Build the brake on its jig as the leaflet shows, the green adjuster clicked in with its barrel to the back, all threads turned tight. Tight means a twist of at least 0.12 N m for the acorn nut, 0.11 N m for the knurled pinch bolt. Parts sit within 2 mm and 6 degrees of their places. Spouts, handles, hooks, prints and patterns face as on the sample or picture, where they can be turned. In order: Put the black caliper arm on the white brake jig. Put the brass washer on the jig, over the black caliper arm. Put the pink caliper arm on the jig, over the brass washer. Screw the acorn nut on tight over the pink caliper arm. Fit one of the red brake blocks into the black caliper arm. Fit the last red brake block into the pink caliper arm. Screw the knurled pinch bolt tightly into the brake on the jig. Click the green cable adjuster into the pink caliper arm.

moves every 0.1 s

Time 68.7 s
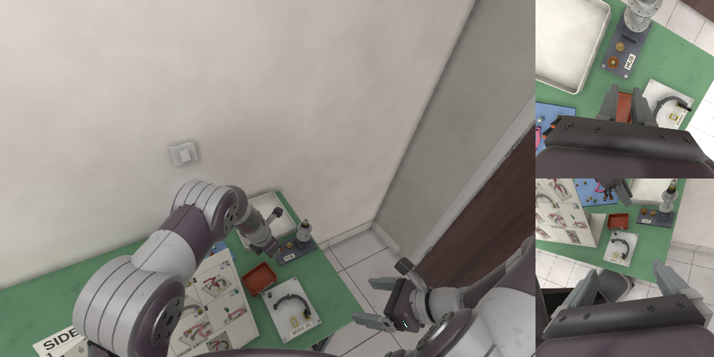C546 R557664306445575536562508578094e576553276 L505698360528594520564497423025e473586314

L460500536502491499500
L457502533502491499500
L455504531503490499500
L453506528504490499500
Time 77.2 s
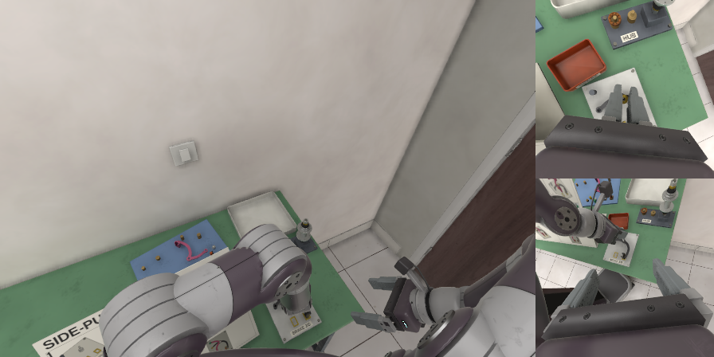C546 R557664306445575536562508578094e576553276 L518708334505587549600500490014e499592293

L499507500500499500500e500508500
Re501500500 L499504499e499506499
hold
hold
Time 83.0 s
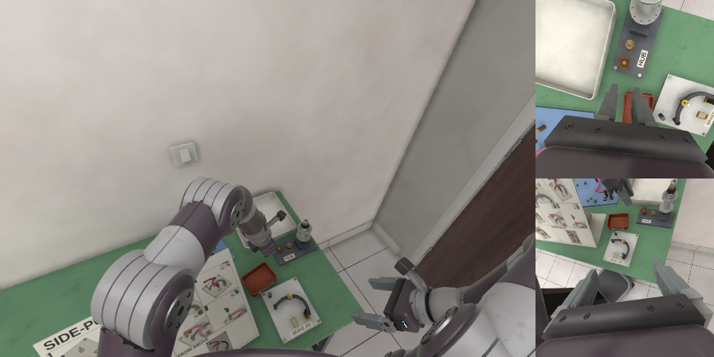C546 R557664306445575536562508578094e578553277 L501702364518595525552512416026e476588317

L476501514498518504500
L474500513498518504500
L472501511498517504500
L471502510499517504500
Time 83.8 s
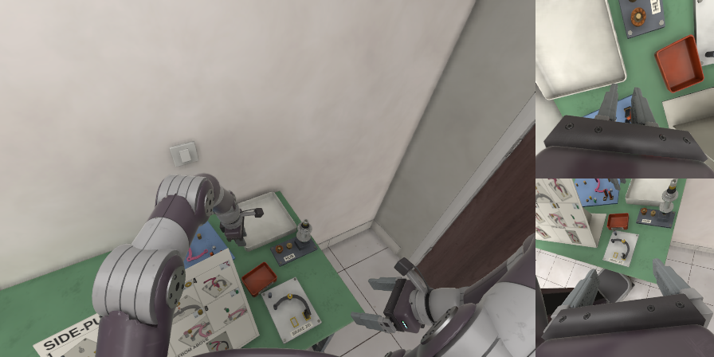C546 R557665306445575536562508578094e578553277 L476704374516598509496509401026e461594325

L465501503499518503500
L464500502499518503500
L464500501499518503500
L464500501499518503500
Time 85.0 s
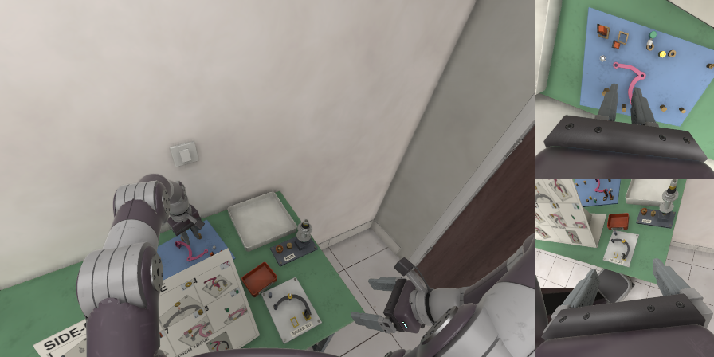C546 R557664306445575536562508578094e578553277 L430705376505600494424500435026e438602328

L484509498500509501500
L491515499500505501500
L496514500
L500512499
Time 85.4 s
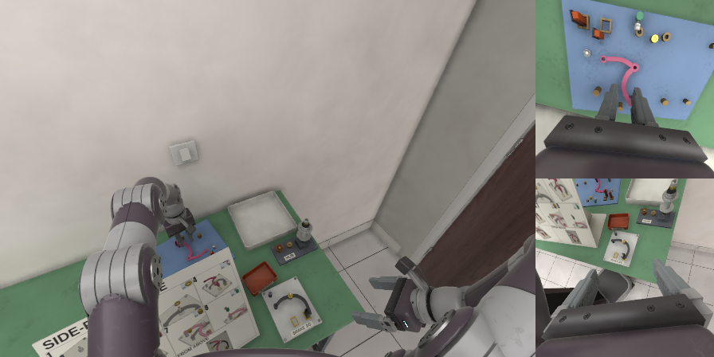C546 R557663306445575536562508578094e576552275 L426708376503600493418499442026e435605329

L500507499
L500504499
hold
hold
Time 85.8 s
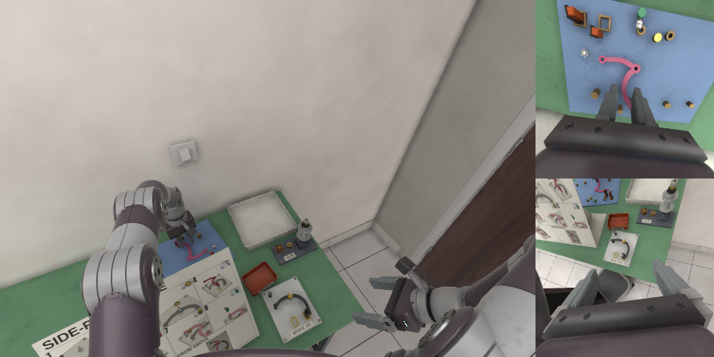C546 R557663306445575536562508578094e576552275 L425712376503600494419499442026e435607330

L500499499
hold
hold
hold
hold
L501499499
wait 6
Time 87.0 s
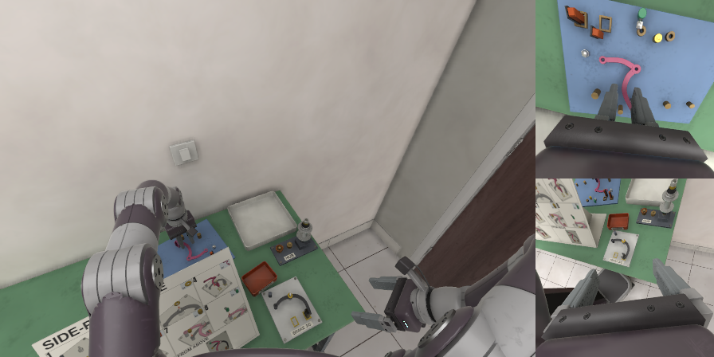C546 R557663306445575536562508578094e576552275 L426712376503600494419499442026e435607330

L500502498499500501500
L500506497499499502500
L501511496499499502500
L501514497499499502500
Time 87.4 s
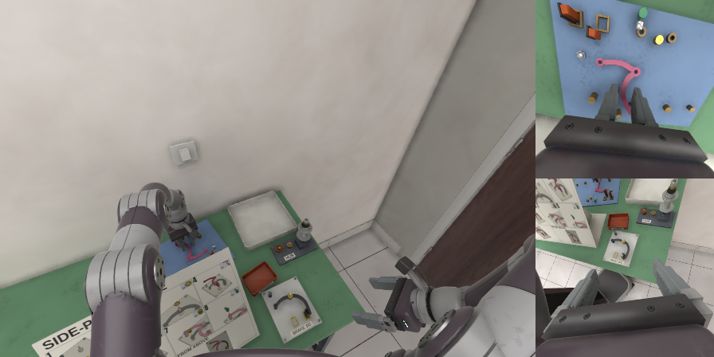C546 R557663306445575536562508578094e576552275 L426715375501600492419496441026e436610330

L500512498500499502500
L500508498
L500504499
hold
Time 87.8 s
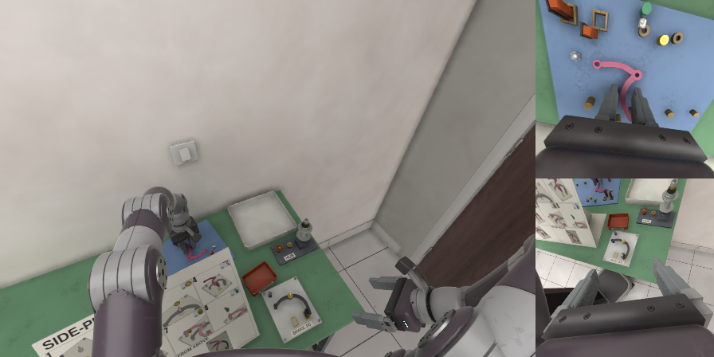C546 R557663306445575536562508578094e576552275 L426719374499600492420495440026e437613330

L500499499
Re501500501 Le500504497
hold
hold
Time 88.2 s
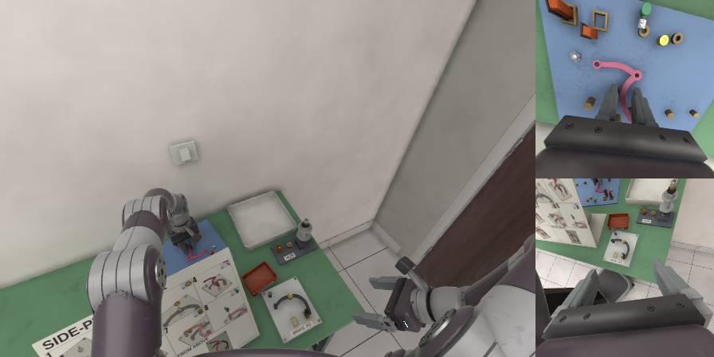C546 R557663306445575536562508578094e577552276 L426719374499600492420495440026e437614330

hold
L500499500500500500474
hold
hold
L500499499
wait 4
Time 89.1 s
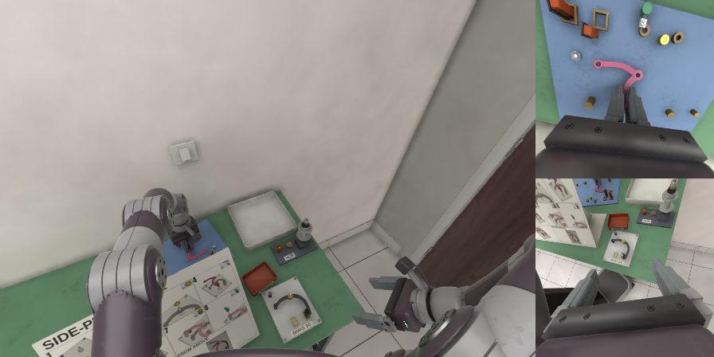C546 R557663306445575536562508578094e577552276 L426719375499600492420495440010e437614330

L500493499
L500485499
L501475499
L503469498500498499500
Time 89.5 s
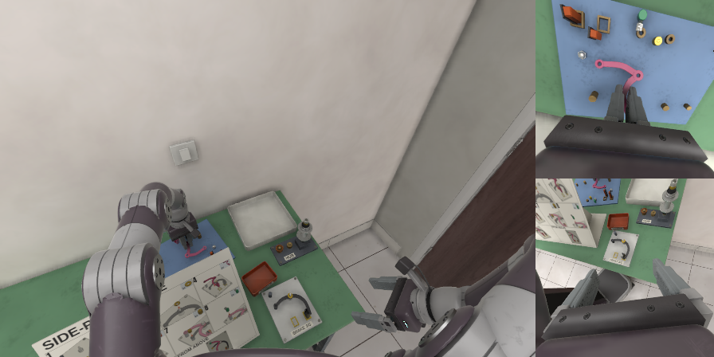C546 R557663306445575536562508578094e577552275 L426713374499600492420495440010e437609329

L506472498500494499500
L510480498500491499500
L516486497500487498500
L521489496501483497500
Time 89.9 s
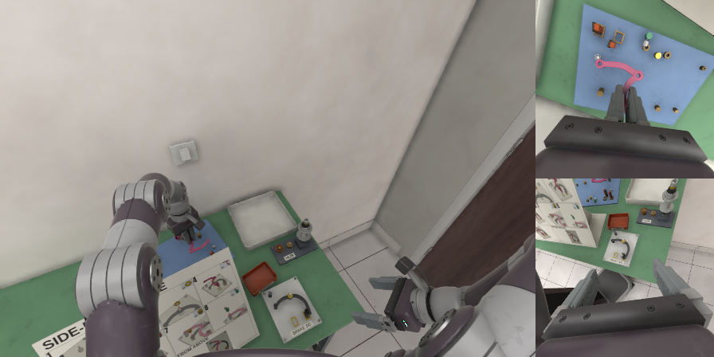C546 R557663306445575536562508578094e577552276 L432703374503600493431497428010e439600328

L524490495501482497500
L526491495501482497500
L527492495501481497500
L529493496501481497500
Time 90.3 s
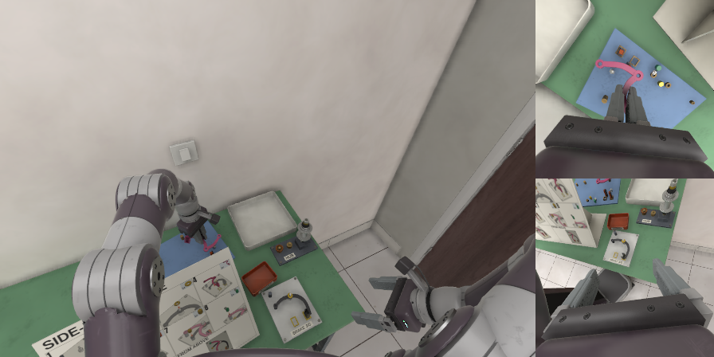C546 R557663306445575536562508578094e577552276 L442700372507600496451501413010e443594326

L530494496501482498500
L532495496501482498500
L533496496502481497500
L534496496502481497500
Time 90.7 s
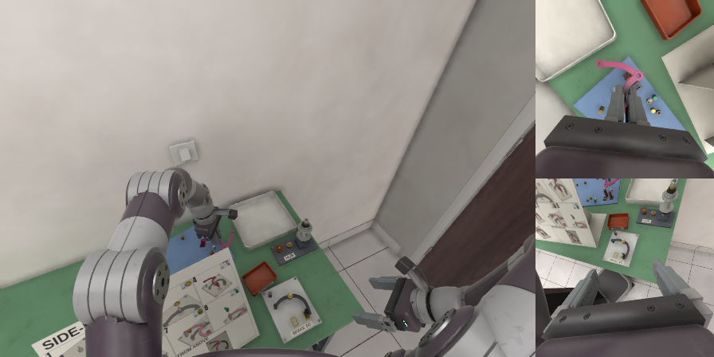C546 R557663306445575536562508578094e576552276 L456699371511599501477504403010e450590324

L536496496501482497500
L537497496501482497500
L537497496502481497500
L537497495502481497500
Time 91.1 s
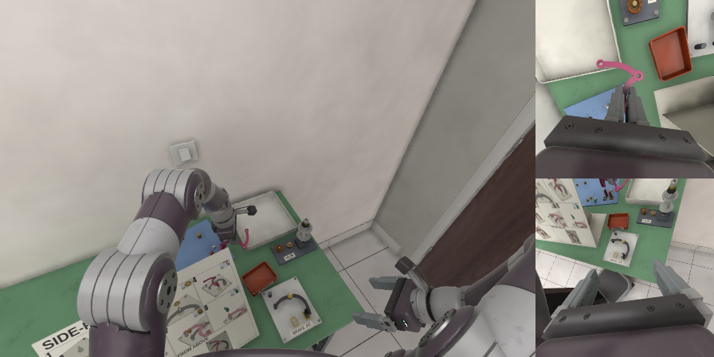C546 R557663306445575536562508578094e576552276 L472698369514599507505506400010e459587322

L537497493501482496500
L536498491501482496500
L534499488501482496500
L532499487502482496500
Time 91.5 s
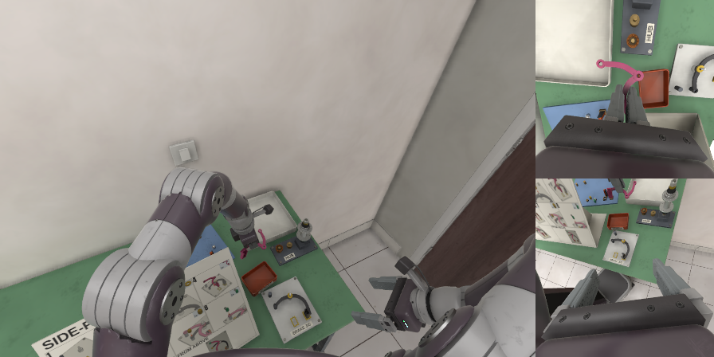C546 R557663306445575536562508578094e576552276 L489697365516598514536507407010e468585319

L529499484502481496500
L526499483501481496500
L523500480501482497500
L520501479501482497500
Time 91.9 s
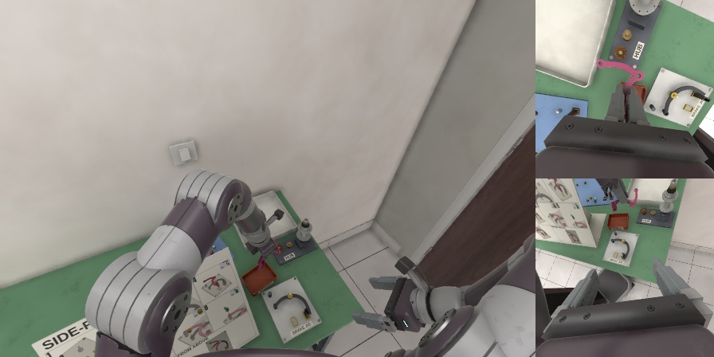C546 R557663306445575536562508578094e576552276 L501697358516596521561507421010e476582315

L517501478501482497500
L514501476501482497500
L513501475501481498500
L511501474501481498500
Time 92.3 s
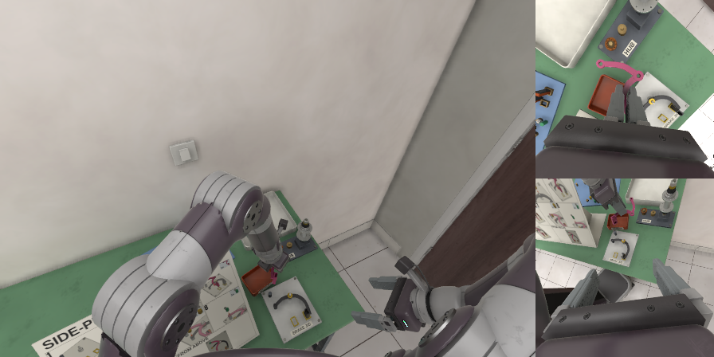C546 R557663306445575536562508578094e576552276 L507698348513595527581505442010e484580310

L510502473501482498500
L509503473501482498500
L507503472501482498500
L506503472501482498500
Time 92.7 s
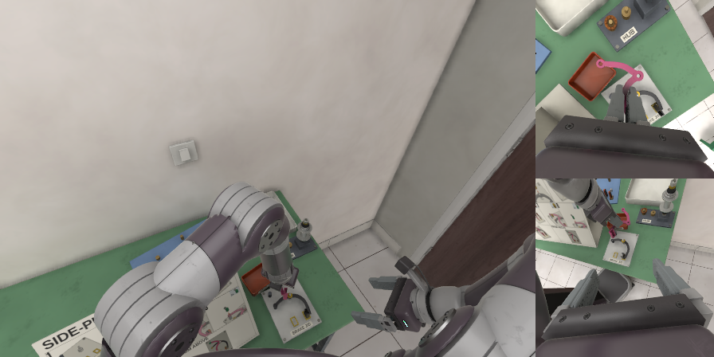C546 R557663306445575536562508578094e576552276 L511700338509595531593503463010e492579303

L505503472501481498500
L505504474501482498500
L504505477501484498500
L502508481500487498500
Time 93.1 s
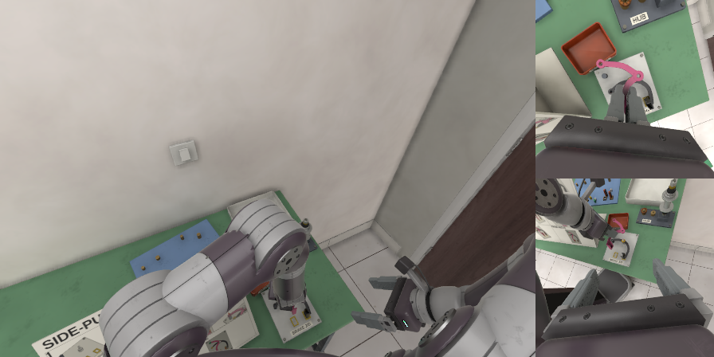C546 R557663306445575536562508578094e576552276 L514702326502594534600500492010e499580296

L501514487500492499500
L500520493500496499500
L499518497
L499513499
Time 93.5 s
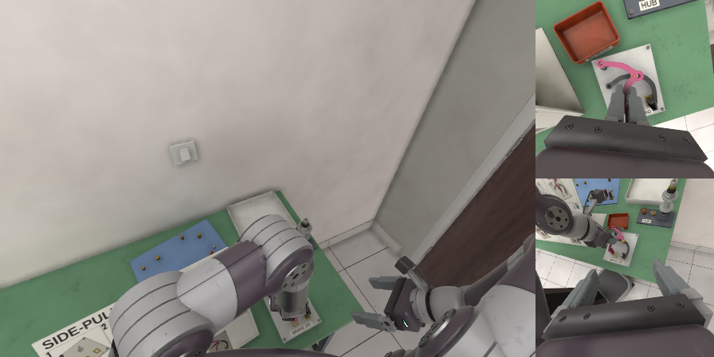C546 R556663306445575536562508578094e576552276 L514709323501594534600499498010e502587294

L500508499500500500500
L500504499
hold
L499500500
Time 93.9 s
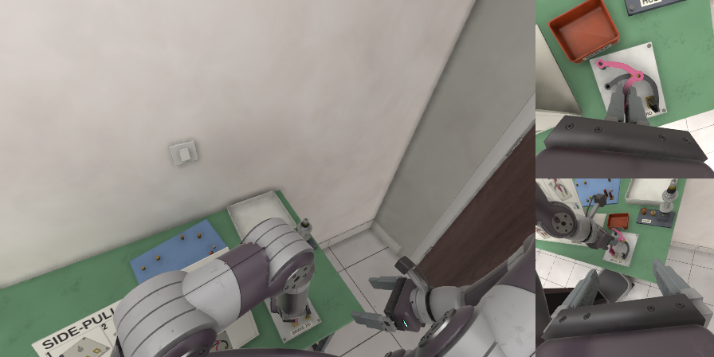C546 R556663306445575536562508578094e576552276 L514712323501594534600500498010e502590295

hold
hold
L499499499
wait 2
L498499499
hold
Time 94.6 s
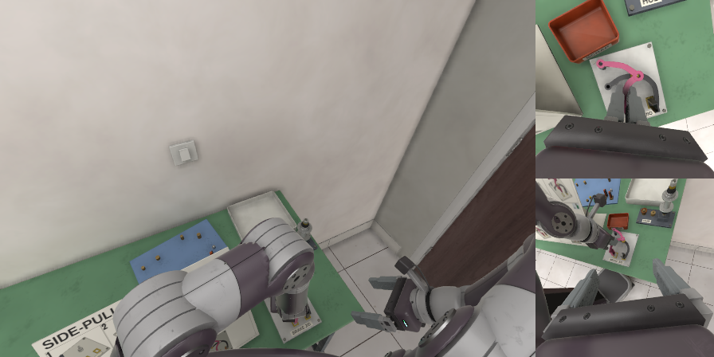C546 R556663306445575536562508578094e576552276 L514712323501594534600500498010e502590295

hold
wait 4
L499499500502498500500
L499499500503497501500
L499500499503497501500
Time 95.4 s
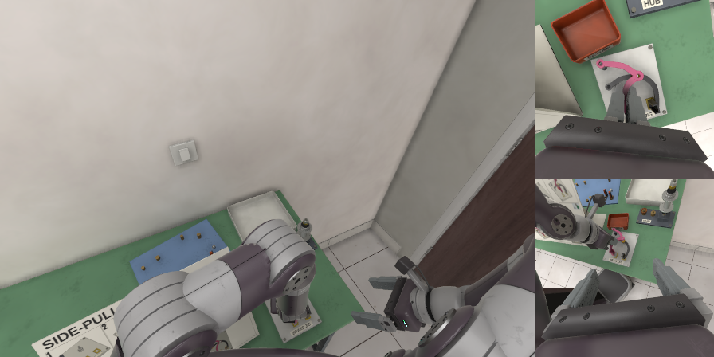C546 R557663306445575536562508578094e576552276 L514712323500593536600500500010e503590294

L499499499503497501500e502503495
hold
L499499500501499500500
hold
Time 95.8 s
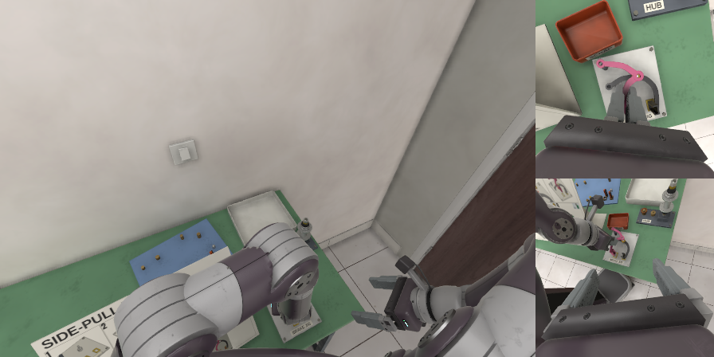C546 R556663306445575536562508578094e575552276 L514711323498592539600501503010e504590293

hold
L499499499
hold
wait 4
L499500499499500500500
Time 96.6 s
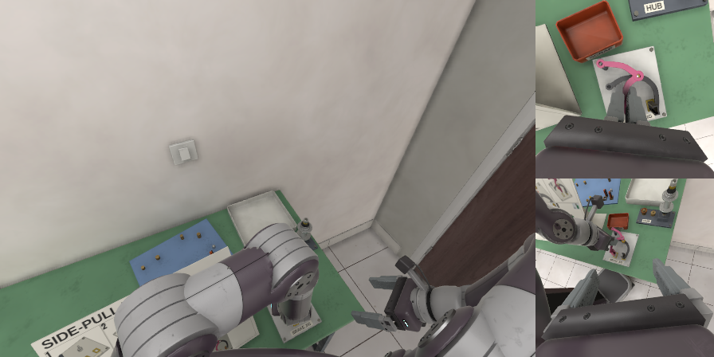C546 R557663306445575536562508578094e576552276 L514711323498592539600501504010e504590292

L499502499498500500500
L499503500497501499500
Re501500500 L499503500e495504501
Re502500500 L499504500499500500500e496505499
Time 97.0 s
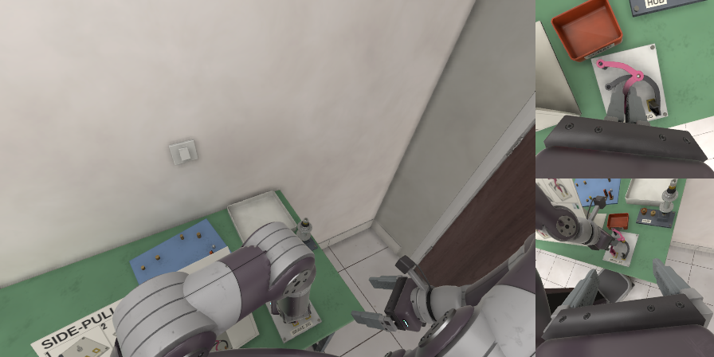C546 R557663306445575536562508578094e576552276 L514713323499593536600500503010e503591293

Re502500501 L499504499e498506498
L499504499
L500504499
L499505499
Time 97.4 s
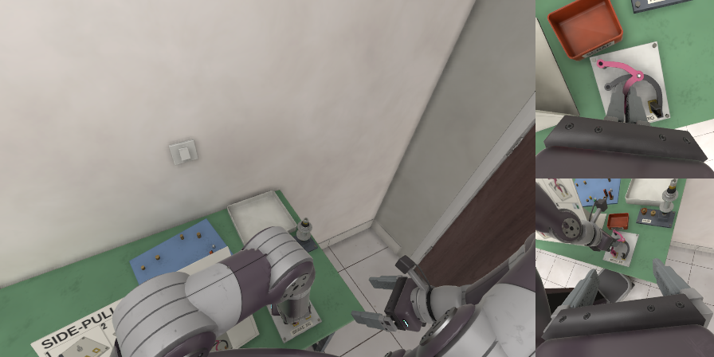C546 R556663306445575536562508578094e576552276 L514715323498593536600501503010e502593293

L499504500
Re501500500 L499503500e496505498
Re502500500 L499504499e495505497
Re500500500 L499499500e501500501
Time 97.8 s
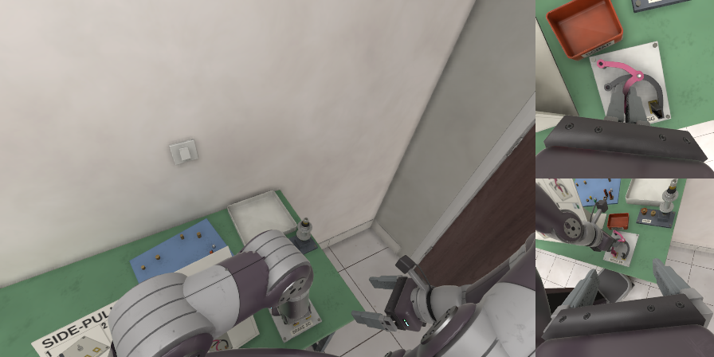C546 R557662307445575536562508578094e576551277 L514715324498593536600501503010e501594293

hold
hold
hold
hold
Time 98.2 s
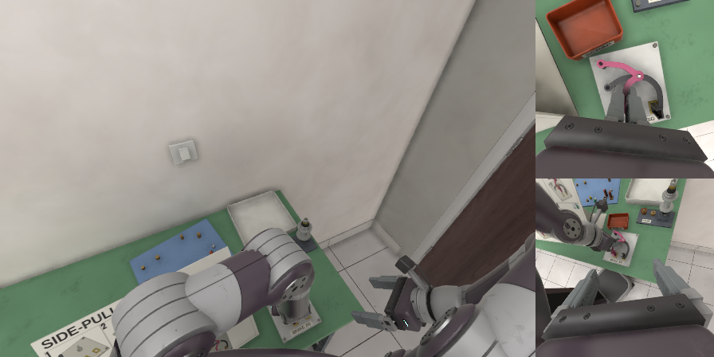C546 R556663306445575536562508578094e576552276 L514715323498593536600501503010e502594293

hold
L499500499
L499501499
L499502499
L499503499
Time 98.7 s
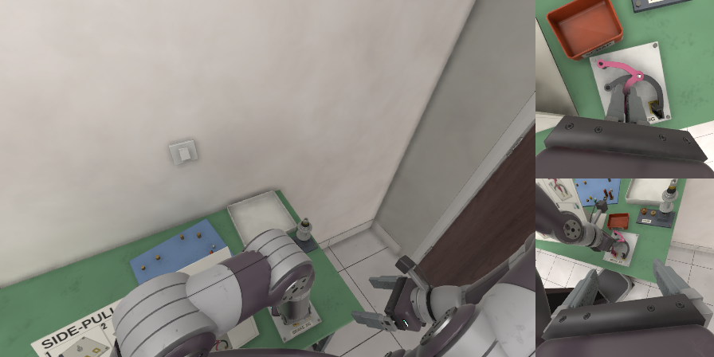C546 R556663306445575536562508578094e576552276 L514715323498593536600501503010e502594293

Re501500500 L499504498e495505498
L499504498e495504499
L499503499498500499500e498503501
hold
